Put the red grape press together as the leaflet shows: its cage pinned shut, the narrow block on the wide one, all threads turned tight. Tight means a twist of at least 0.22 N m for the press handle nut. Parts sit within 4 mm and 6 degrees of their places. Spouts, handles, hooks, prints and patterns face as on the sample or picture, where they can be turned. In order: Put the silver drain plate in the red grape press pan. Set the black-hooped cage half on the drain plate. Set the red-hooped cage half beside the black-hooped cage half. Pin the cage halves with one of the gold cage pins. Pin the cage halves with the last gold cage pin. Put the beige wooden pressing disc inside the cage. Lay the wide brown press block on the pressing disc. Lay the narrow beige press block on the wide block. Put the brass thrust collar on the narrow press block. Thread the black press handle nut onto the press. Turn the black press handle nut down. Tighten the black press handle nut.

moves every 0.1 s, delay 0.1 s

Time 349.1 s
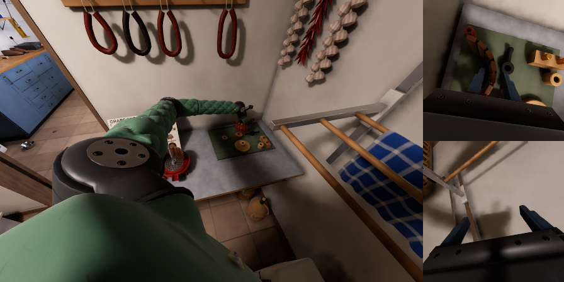C546 R655499172565574518499477597110e540491069 L577687473549586512525500403034e447601404 E546546

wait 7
L499497499
hold
L499497499
hold
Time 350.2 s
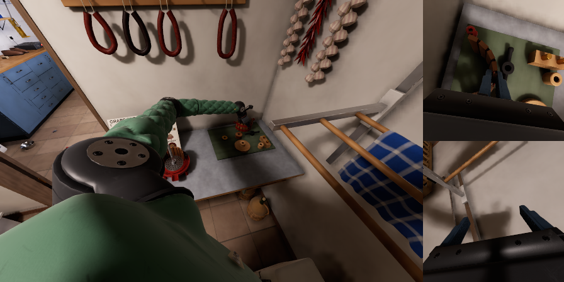C546 R655499172565574518499477597110e540491069 L576687473549586512525500403010e447600403 E546546

hold
L499488498
L497477497
L489469491500500500500
L480468482
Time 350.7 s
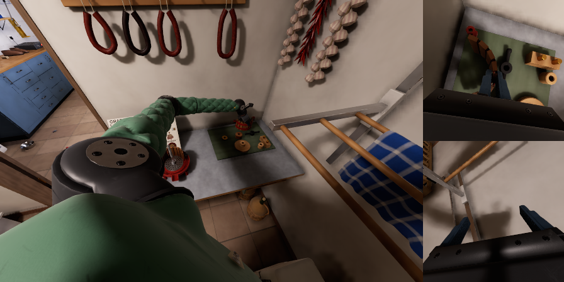C546 R655499172565574518499477597110e540491069 L575681472549586512525500403010e445599404 E546546

L468472473
L461478466
L458485461
L459487460e455481491
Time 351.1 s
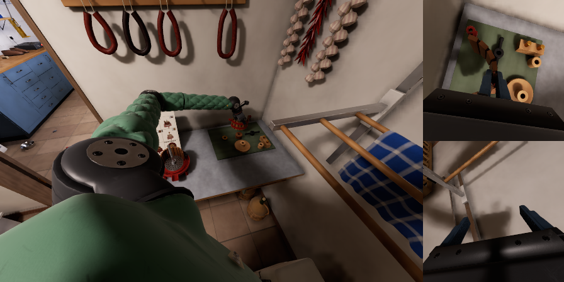C546 R655499172565574518499477597110e540492069 L562672461549586513525500403010e427591403 E546546

L461488458e457479490
L463489457
L464492455
L465493453
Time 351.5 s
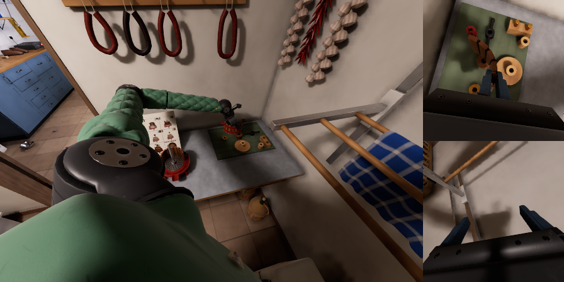C546 R656499172565574518499477597110e541491070 L544667442549586513525500403010e404581397 E546546

L466494452500501500500
L467495451
L466496450
L467495451
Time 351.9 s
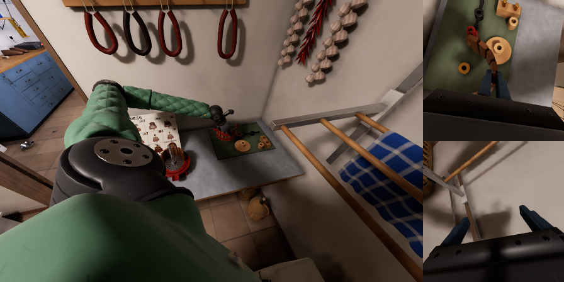C546 R656499172565574518499477597110e541491070 L532666425549586512524500403010e392575392 E546546

L467496451
L469496452
L468495451
L467495451
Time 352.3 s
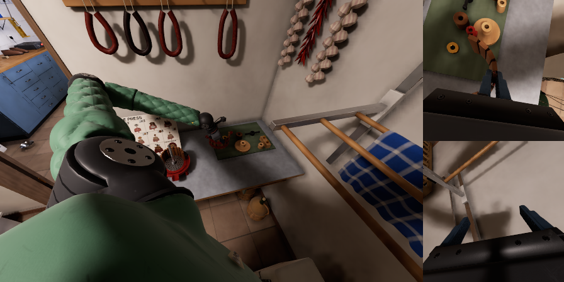C546 R656499173565574518499477597110e542491070 L518665405549586512524500403010e380566385 E546546

L467495453
L467496453
L463496454
L460497457e477472476
